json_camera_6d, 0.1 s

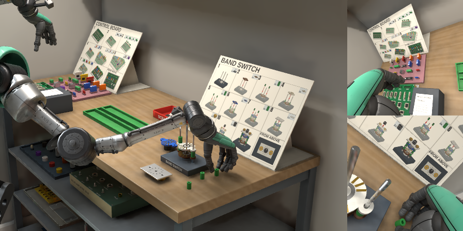R 128 155 1494, -1 94 35, 79 -20 58, 16, tips 15 31 124, 21 63 125, 4 62 126, -13 63 122, -28 65 109. L -482 -264 1868, -1 94 34, -32 32 -89, 96, tips 15 12 123, 21 -106 124, 4 -106 125, -13 -107 122, -28 -104 102. Base. Camera 1525, 1 -94 -34
{"right": {"position": [0.128, 0.155, 1.494], "rotation": [-0.610, -0.282, 0.740, 0.792, -0.202, 0.576], "gripper": 0.016, "thumb": [0.015, 0.031, 0.124], "index": [0.021, 0.063, 0.125], "middle": [0.004, 0.062, 0.126], "ring": [-0.013, 0.063, 0.122], "little": [-0.028, 0.065, 0.109]}, "left": {"position": [-0.482, -0.264, 1.868], "rotation": [0.948, 0.117, -0.295, -0.317, 0.323, -0.892], "gripper": 0.096, "thumb": [0.015, 0.012, 0.123], "index": [0.021, -0.106, 0.124], "middle": [0.004, -0.106, 0.125], "ring": [-0.013, -0.107, 0.122], "little": [-0.028, -0.104, 0.102]}, "base": [0.000, 0.000, 0.000]}

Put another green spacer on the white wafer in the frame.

{"right": {"position": [0.127, 0.162, 1.497], "rotation": [-0.610, -0.282, 0.741, 0.792, -0.203, 0.575], "gripper": 0.008, "thumb": [0.015, 0.034, 0.124], "index": [0.021, 0.058, 0.125], "middle": [0.004, 0.056, 0.126], "ring": [-0.013, 0.057, 0.122], "little": [-0.028, 0.060, 0.109]}, "left": {"position": [-0.483, -0.265, 1.868], "rotation": [0.948, 0.117, -0.295, -0.317, 0.323, -0.892], "gripper": 0.096, "thumb": [0.015, 0.012, 0.123], "index": [0.021, -0.106, 0.124], "middle": [0.004, -0.106, 0.125], "ring": [-0.013, -0.107, 0.122], "little": [-0.028, -0.104, 0.102]}, "base": [0.000, 0.000, 0.000]}
